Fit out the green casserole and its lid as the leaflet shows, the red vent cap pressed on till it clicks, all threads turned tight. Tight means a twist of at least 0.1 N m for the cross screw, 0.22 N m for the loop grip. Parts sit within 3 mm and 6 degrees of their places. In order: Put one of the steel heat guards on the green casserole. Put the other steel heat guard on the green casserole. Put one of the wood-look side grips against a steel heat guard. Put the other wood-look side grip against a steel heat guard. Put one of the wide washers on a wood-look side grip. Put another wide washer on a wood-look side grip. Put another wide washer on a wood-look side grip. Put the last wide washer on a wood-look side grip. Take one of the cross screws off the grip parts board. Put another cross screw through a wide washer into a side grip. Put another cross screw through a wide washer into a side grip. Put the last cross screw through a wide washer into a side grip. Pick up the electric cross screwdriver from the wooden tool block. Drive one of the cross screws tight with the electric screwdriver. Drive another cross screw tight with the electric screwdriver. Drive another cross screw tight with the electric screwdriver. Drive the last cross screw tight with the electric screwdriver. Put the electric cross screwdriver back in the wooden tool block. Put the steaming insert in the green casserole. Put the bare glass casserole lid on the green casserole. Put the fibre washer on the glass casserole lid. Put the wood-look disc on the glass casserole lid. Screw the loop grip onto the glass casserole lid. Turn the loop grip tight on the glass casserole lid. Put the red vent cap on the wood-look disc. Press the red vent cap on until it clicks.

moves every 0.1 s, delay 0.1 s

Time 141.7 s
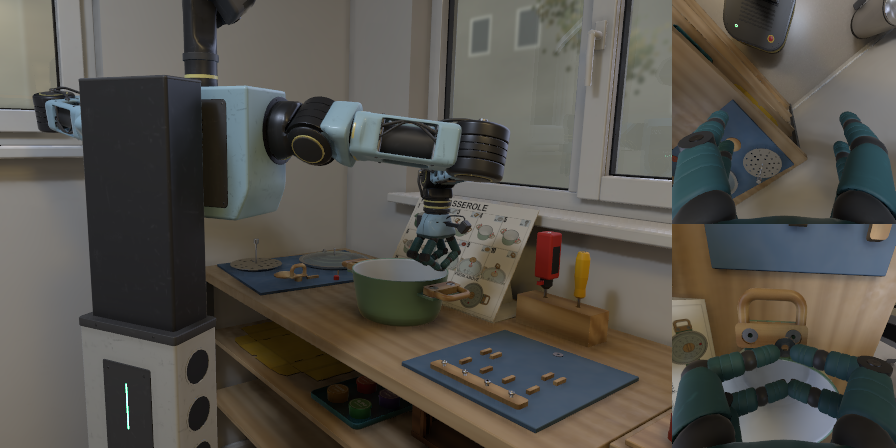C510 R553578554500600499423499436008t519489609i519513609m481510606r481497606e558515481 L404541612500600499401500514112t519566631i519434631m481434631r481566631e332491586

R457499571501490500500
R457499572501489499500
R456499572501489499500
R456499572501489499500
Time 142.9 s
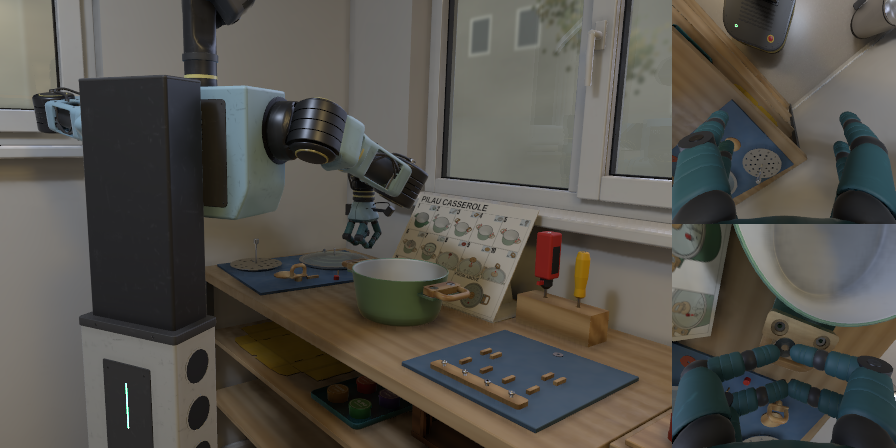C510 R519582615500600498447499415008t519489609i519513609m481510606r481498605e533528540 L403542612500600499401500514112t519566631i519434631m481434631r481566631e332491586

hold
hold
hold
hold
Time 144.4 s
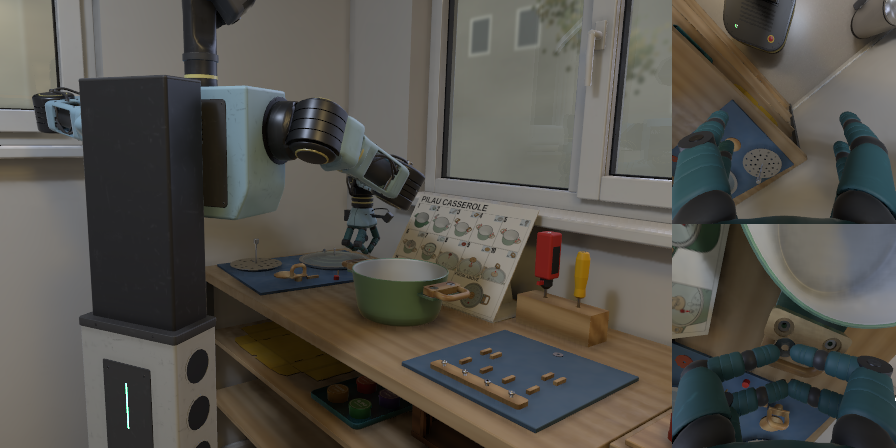C510 R519584616500600500447500415008t519489609i519513609m481510606r481498605e533528540 L403541612500600499401500514112t519566631i519434631m481434631r481566631e332491586

R505503496
R509507493
R510510492
R508510494
R505507496
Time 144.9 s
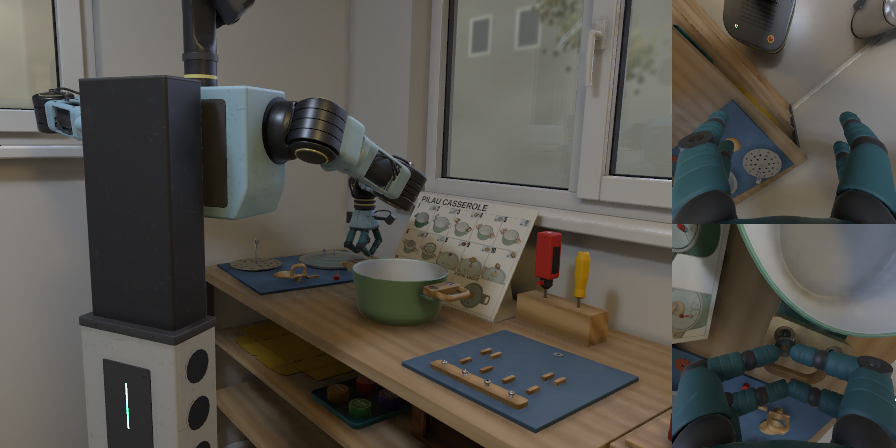C510 R521586614500600500448500415008t519489609i519513609m481510606r481498605e534529538 L403541612500600499401500514112t519566631i519434631m481434631r481566631e332491586

hold
hold
hold
hold
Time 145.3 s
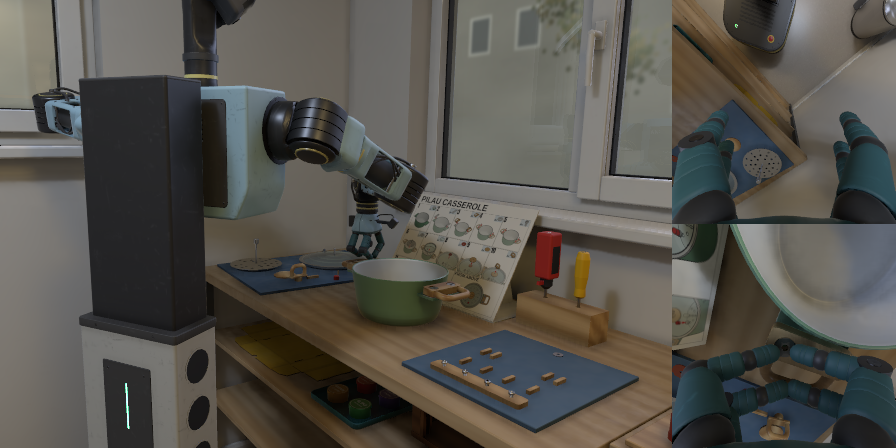C510 R522588614500600500447500415008t519489609i519513609m481510606r481498605e535530538 L403541612500600499401500514112t519566631i519434631m481434631r481566631e332491586

R500500499
R500501498
R499502498
R499503498
hold
R500502499
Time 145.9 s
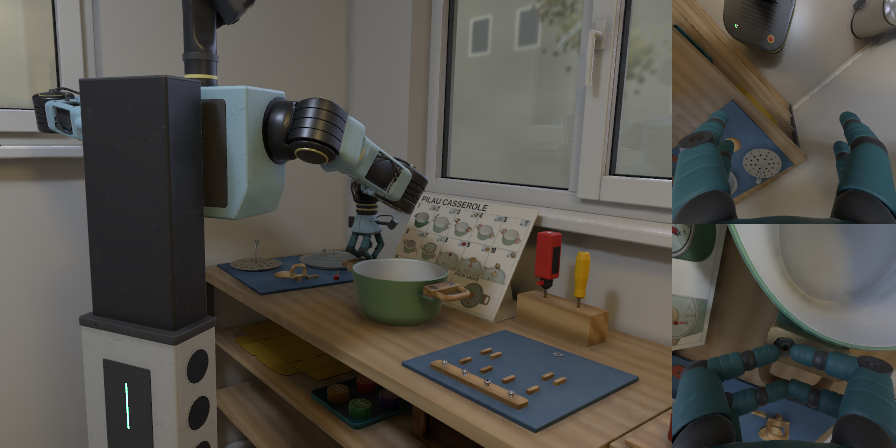C510 R522588613500600500447500415008t519489609i519513609m481510606r481498605e534530538 L403541612500600499401500514112t519566631i519434631m481434631r481566631e332491586

hold
hold
R500500499
hold
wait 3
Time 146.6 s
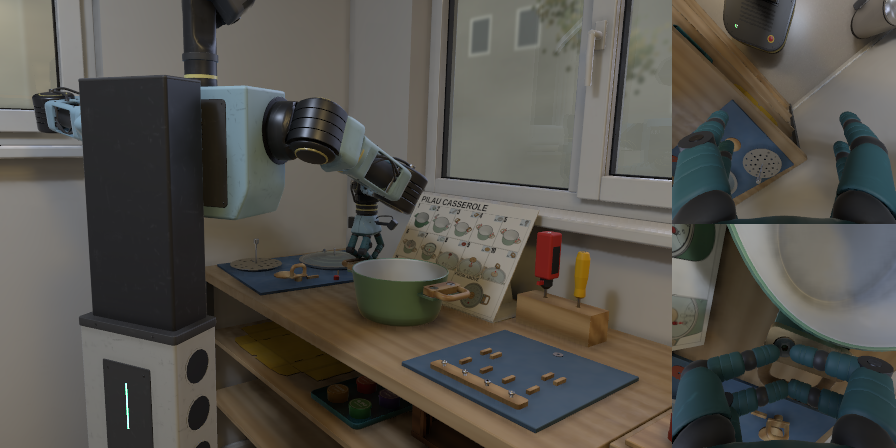C510 R522589614500600500447500415008t519489609i519513609m481510606r481497606e534530538 L403541612500600499401500514112t519566631i519434631m481434631r481566631e332491586

hold
Rt500505496i500491494r500502498
Rt500502499i500496498m500499500r500501500
Rt500499500i500501500m500501500r500499500
Rt500497500i500503500m500503500r500497500
Rt500495500i500505500m500505500r500495500
Rt500493500i500508500m500505501r500488501
Rt500493500i500508500m500505502r500488502
Rt500494500r500490502
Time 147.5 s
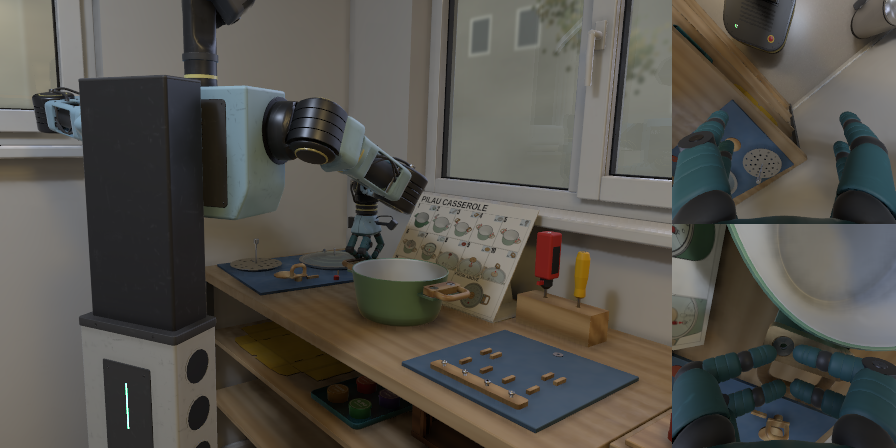C510 R522589614500600500447500415018t519484609i519518608m481515607r481490606e534530538 L403541612500600499401500514112t519566631i519434631m481434631r481566631e332491586

Rt500496501i500502501m500502502r500494502
Rt500498501i500499501m500502502
Rt500501500i500498500m500499500r500501500
Rt500504498i500495497m500495497r500505497
R501500499t500506497i500492495m500491495r500509495
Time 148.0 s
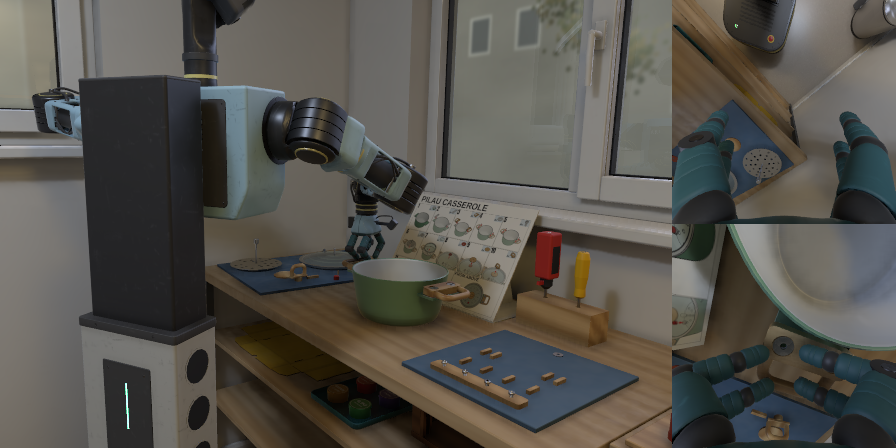C510 R522589614500600500447500415024t519480609i519520609m481517609r481483608e534530538 L403541612500600499401500514112t519566631i519434631m481434631r481566631e332491586

Rt500506497i500492495
Rt500499502i500501503m500504503r500496503
Rm500507504
R500494498t500493502i500508504m500512504r500488504
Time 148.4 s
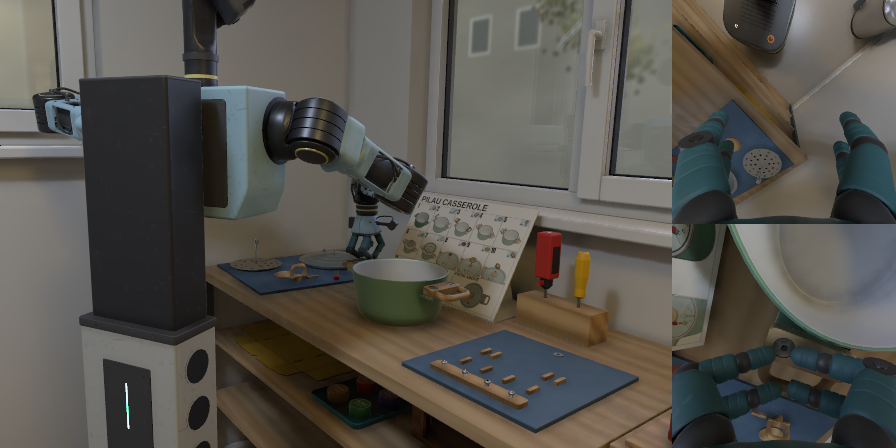C510 R522589614500600500447500415014t519485607i519515606m481512606r481488606e534530538 L403541612500600499401500514112t519566631i519434631m481434631r481566631e332491586

R501483498t500494501
R506473492500503500500
R521468478500510500500
R536472462500516500500i500501500
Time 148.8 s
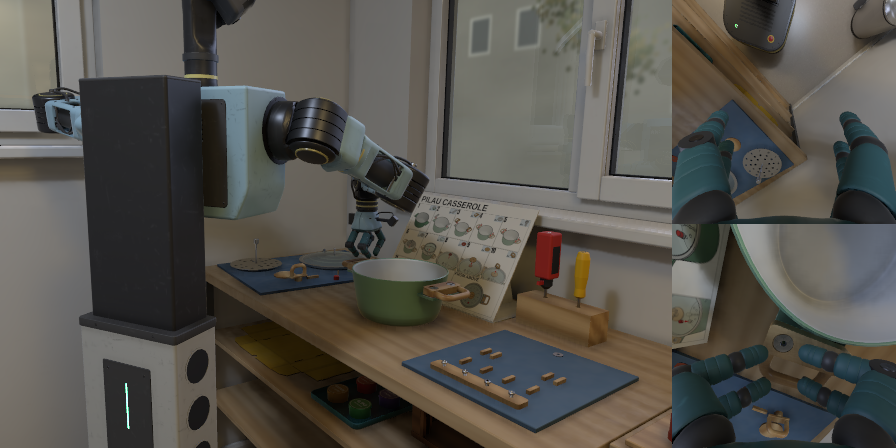C510 R523584613500600500446500416027t519478609i519521609m481522609r481478609e537528536 L403542612500600499401500514112t519566631i519434631m481434631r481566631e332491586

R550482448500521500500
R557491440500522501500
R560497437499523501500
R560499436499523501500
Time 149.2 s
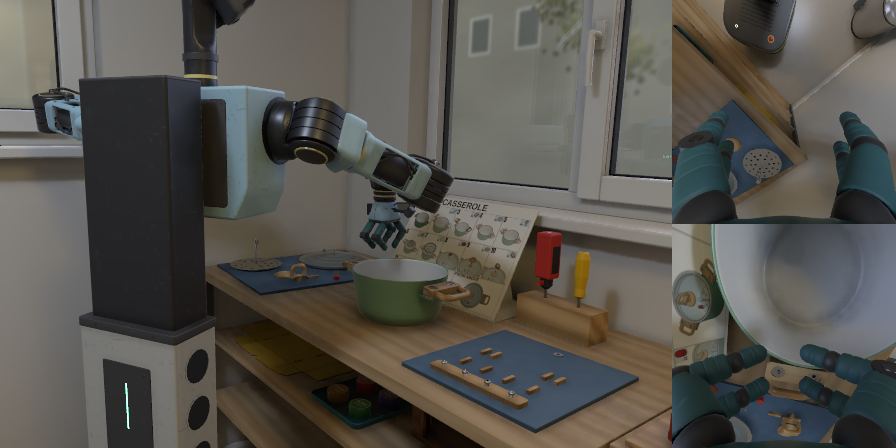C510 R537578597500600501429501429028t519478609i519522609m481522609r481478609e550527518 L403541612500600499401500514112t519566631i519434631m481434631r481566631e332492586

R560500436499524500500
R561500436499524500500
R561500435499523500500
R561500435499523500500
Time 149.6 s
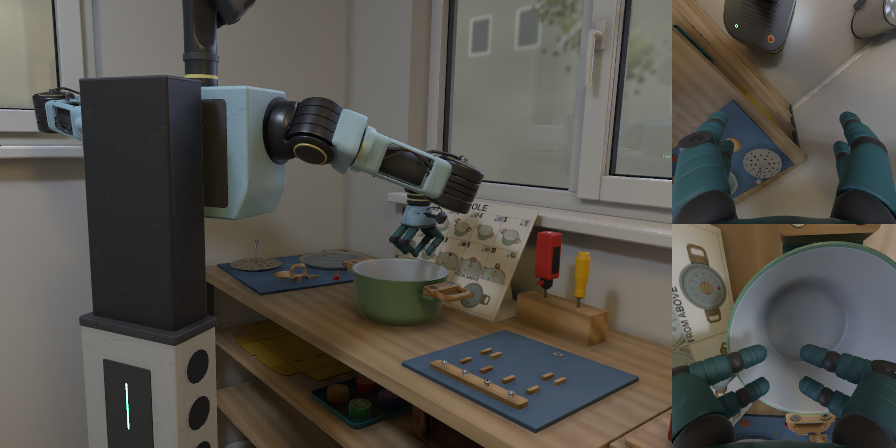C510 R556578577500600501413500450028t519478609i519522609m481522609r481478609e556523497 L403541612500600499401500514112t519566631i519434631m481434631r481566631e332491586

R560500436499523500500
R560501436499523500500
R559503437499523500500
R559507437500523500500
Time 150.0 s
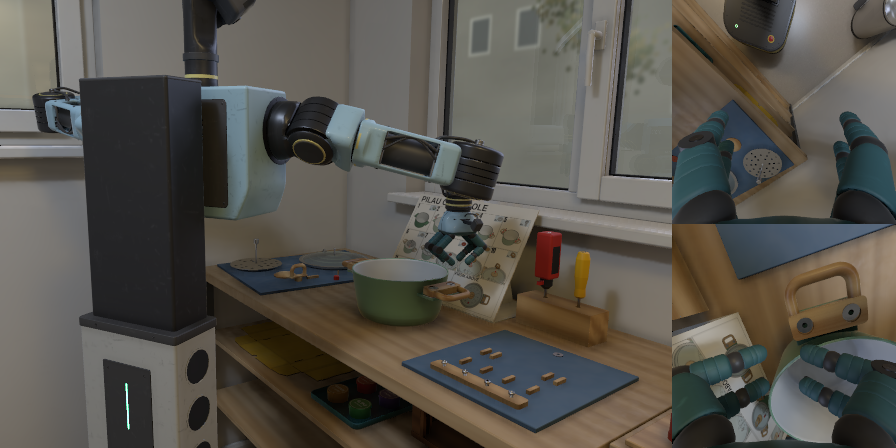C510 R576578556500600500404500474028t519478609i519522609m481522609r481478609e558514480 L404541612500600499401500514112t519566631i519434631m481434631r481566631e332491586

R558513438500523499500
R556521440500523499500
R553531443499523499500
R551540446499523499500
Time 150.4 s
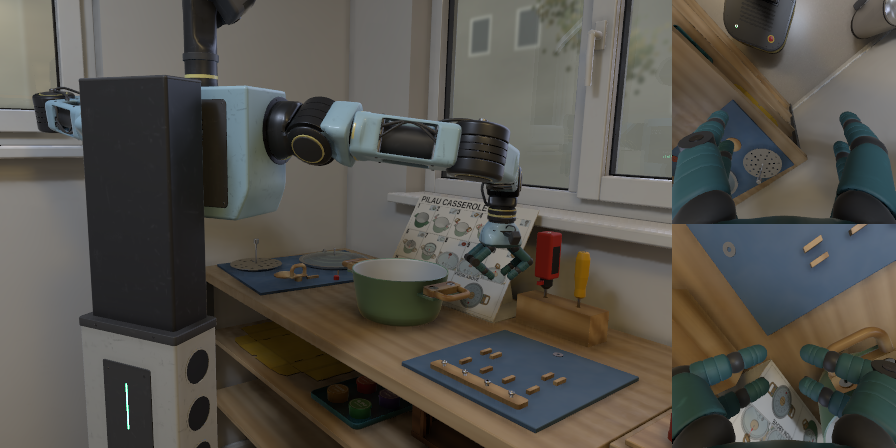C510 R594583537499600501400499499028t519478609i519522609m481522609r481478609e557508473 L404541612500600499401500514112t519566631i519434631m481434631r481566631e332491586

R548545448500523499500
R544545452500521499500
R536539460500518499500
R526529471499513498500
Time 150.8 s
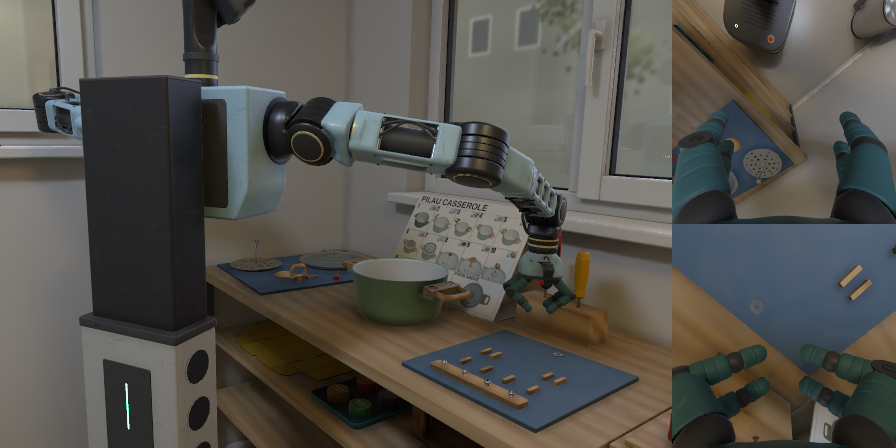C510 R610597520499600501403499524028t519478609i519522609m481522609r481478609e557513475 L404541612500600499401500514112t519566631i519434631m481434631r481566631e332491586

R514517483
hold
R500502498500501499500
hold
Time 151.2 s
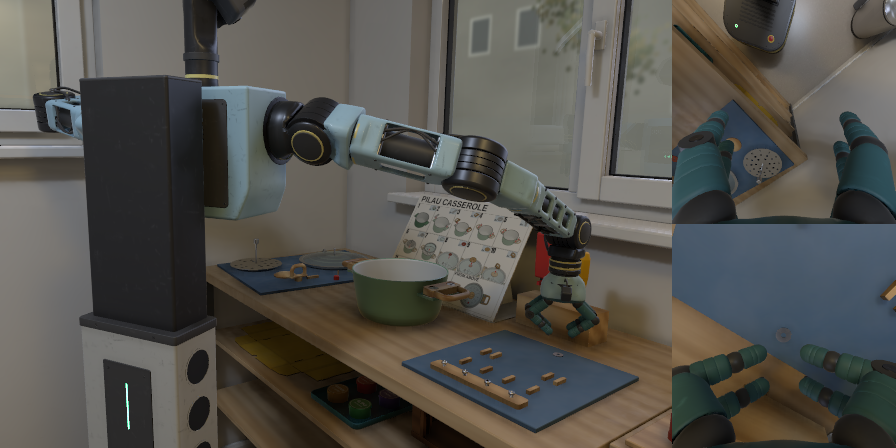C510 R615603515500600500405500532028t519478609i519522609m481522609r481478609e556516476 L404541612500600499401500514112t519566631i519434631m481434631r481566631e332491586

hold
hold
hold
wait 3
R500506501
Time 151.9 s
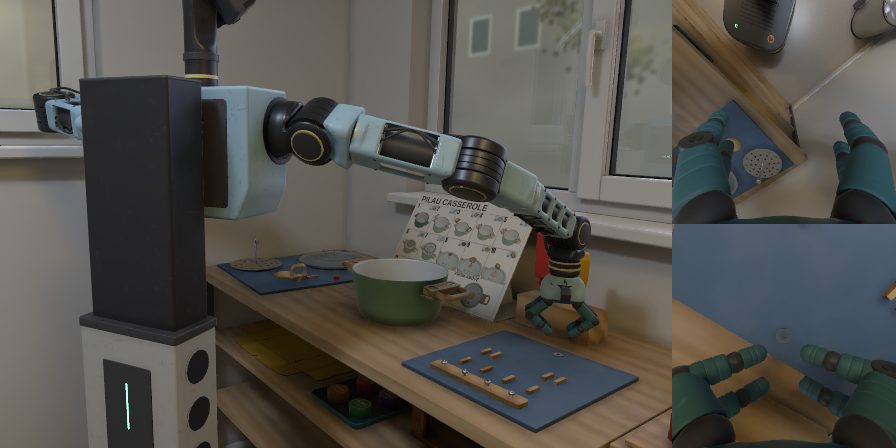C510 R615603515500600500405500532028t519478609i519522609m481522609r481478609e556516476 L404541612500600499401500514112t519566631i519434631m481434631r481566631e332491586

R501513502
R501520502
R500522502
R500518500
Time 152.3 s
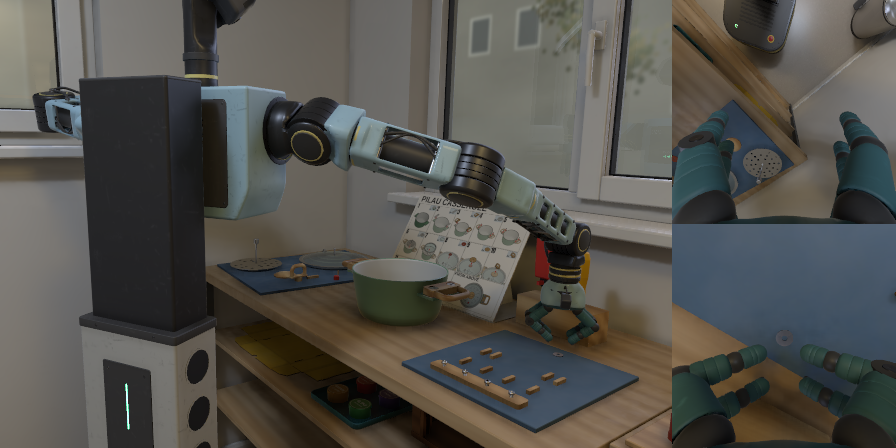C510 R615609515500600500405500532028t519478609i519522609m481522609r481478609e556520480 L404541612500600499401500514112t519566631i519434631m481434631r481566631e332491586

R499513500
R499509499
R499507499
hold
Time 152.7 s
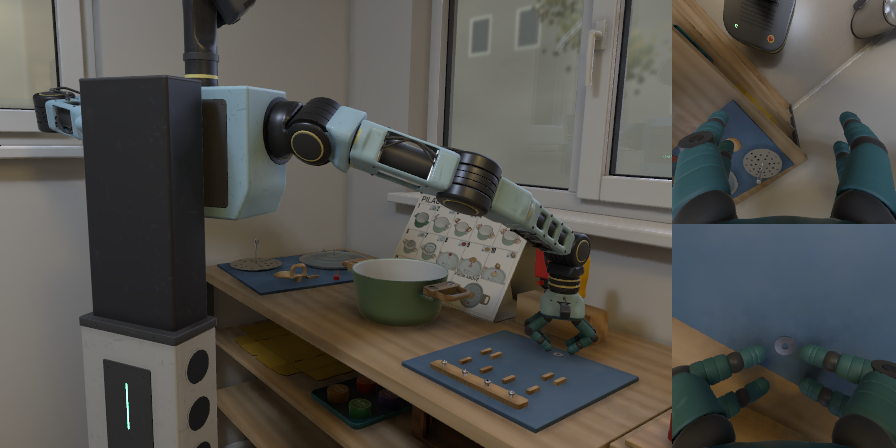C510 R615613515500600500405500532028t519478609i519522609m481522609r481478609e556523482 L404541612500600499401500514112t519566631i519434631m481434631r481566631e332491586

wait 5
R498500500
hold
hold
hold
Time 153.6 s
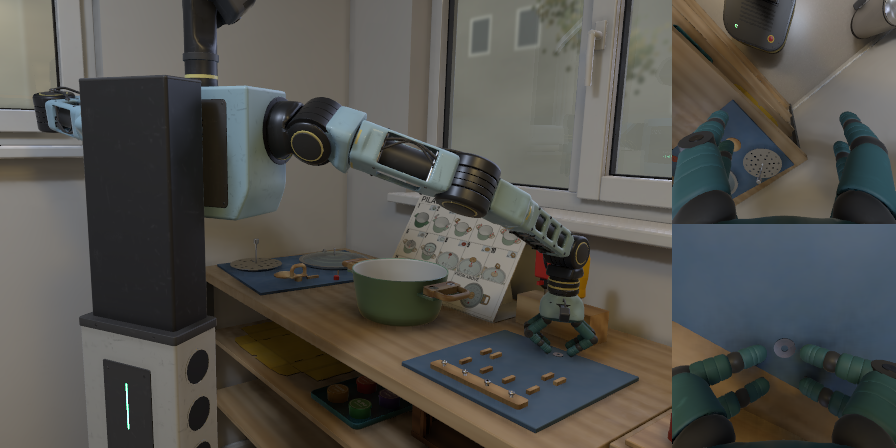C510 R615613516500600500405500532028t519478609i519522609m481522609r481478609e555523482 L404541612500600499401500514112t519566631i519434631m481434631r481566631e332491586

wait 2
R499501500
R499502500i500501501m500500501
Rt500501501
hold
Rm500500501
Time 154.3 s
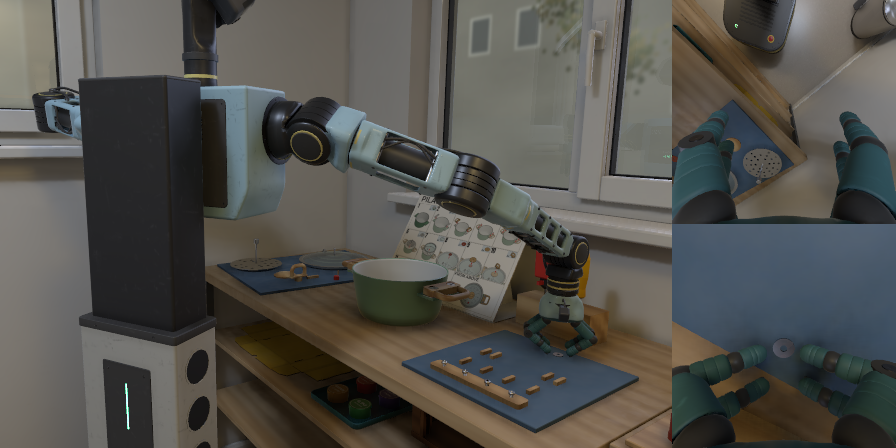C510 R615613516500600500405500532027t519479609i519522609m481522609r481478609e555523482 L403541612500600499401500514112t519566631i519434631m481434631r481566631e332491586

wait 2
Rt500499500
hold
Rt500505500i500495500m500495500r500505500
Rt500505500
R499503499m500495500
Rt500505500i500496500m500495500r500505500
Rt500504501i500496501m500496501r500505501
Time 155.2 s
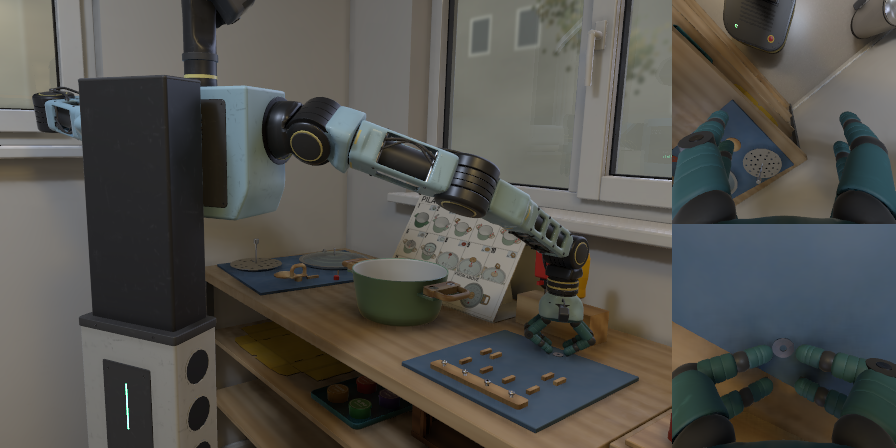C510 R615613516500600500405500532017t519483608i519517608m481517608r481482609e555523482 L403541612500600499401500514112t519566631i519434631m481434631r481566631e332491586

Rt500504501i500496501m500496501
Rt500504501i500496501m500496501r500499500
Rt500504501i500496501m500496501
Rt500500501i500500501m500496500r500499499
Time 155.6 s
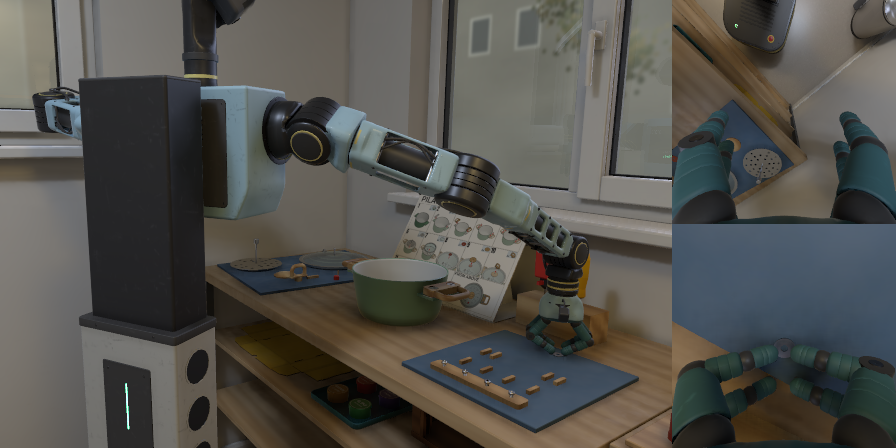C510 R615613516500600500405500532009t519488609i519513609m481512609r481484610e555523482 L403541612500600499401500514112t519566631i519434631m481434631r481566631e332491586

Rt500499500m500495500
Rm500495500
Rm500495500
Rt500502499i500498499m500499499r500503498
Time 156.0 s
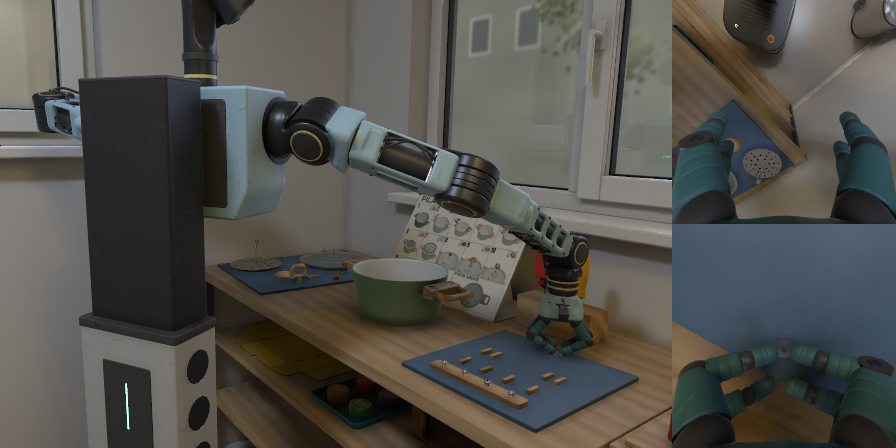C510 R615613516500600500405500532009t519487609i519513609m481507609r481483609e555523482 L403541612500600499401500514112t519566631i519434631m481434631r481566631e332491586

Rt500504498i500495497m500498497r500506496
Rt500506496i500491495m500495494r500509494
hold
Ri500491495m500496497
Rr500504498
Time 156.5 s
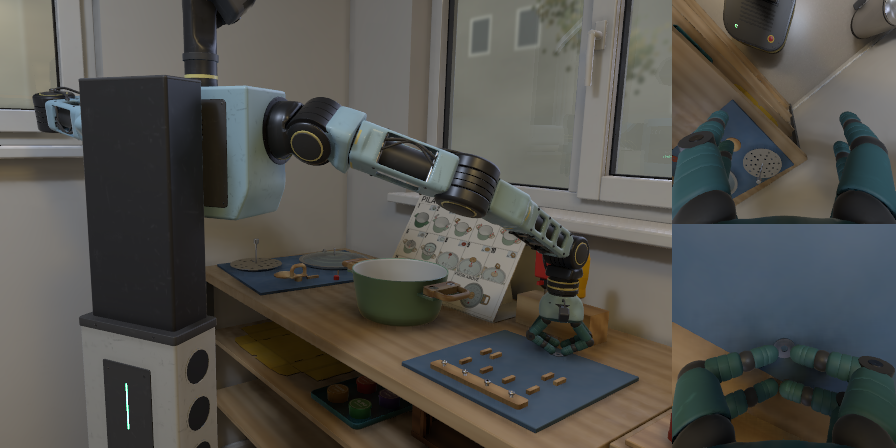C510 R615613516500600500405500532009t519488608i519513608m481502604r481489605e555523482 L403541612500600499401500514112t519566631i519434631m481434631r481566631e332491586

hold
hold
R499495499
R498487500500499500500
R495473504500495500500
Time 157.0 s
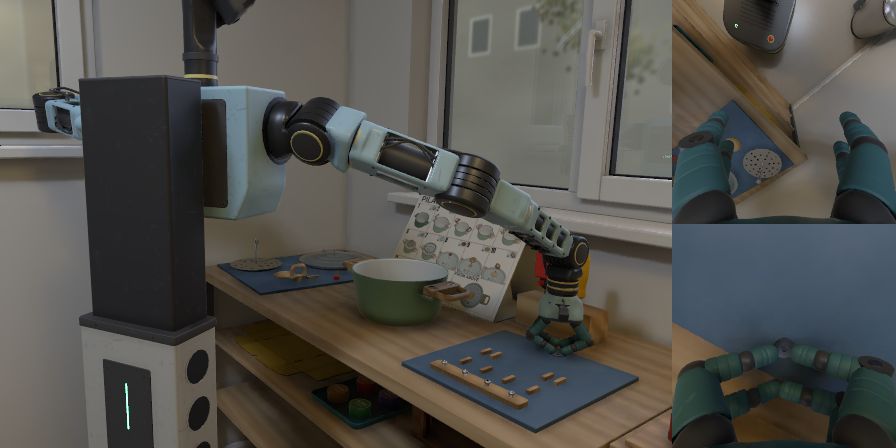C510 R615612516500600500405500532009t519488608i519513609m481502604r481490606e556523481 L404541612500600499401500514112t519566631i519434631m481434631r481566631e332491586

R487462510500491500500
R474455520501486500500
R461452530501483500500
R452451538500481501500
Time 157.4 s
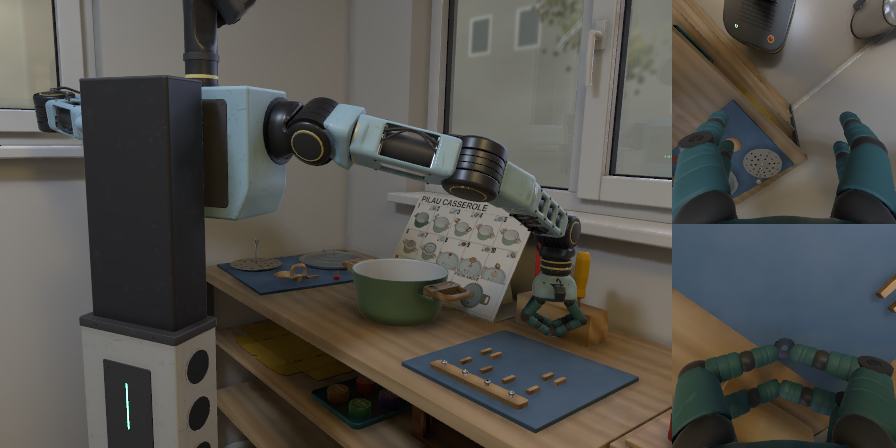C510 R609600521501600500402501520009t519488608i519513609m481502604r481490606e556513474 L404541612500600499401500514112t519566631i519434631m481434631r481566631e332491586

R447451542500480501500
R446454544500479501500t500506497i500490493r500504498
R444458545500479501500
R441466547500479501500
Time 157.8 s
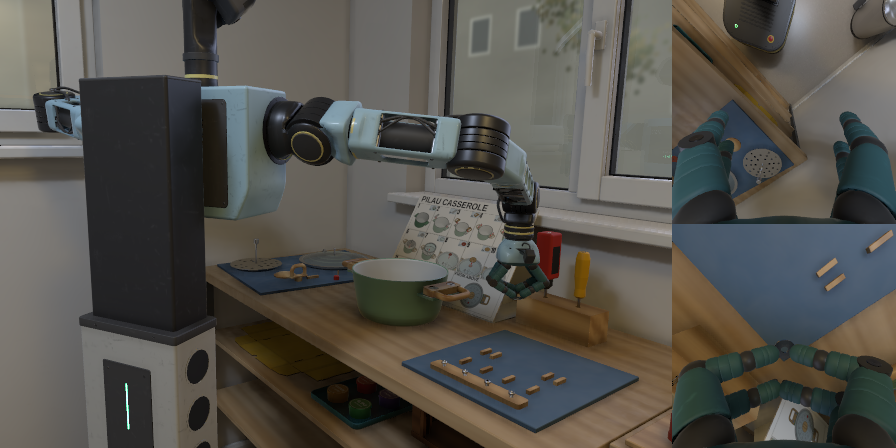C510 R592585535501600500400501498008t519489608i519513609m481502605r481490606e556506471 L404541612500600499401500514112t519566631i519434631m481434631r481566631e332491586

R439474549500479501500
R437483551500479501500
R436489552501479501500
R435494553501479501500
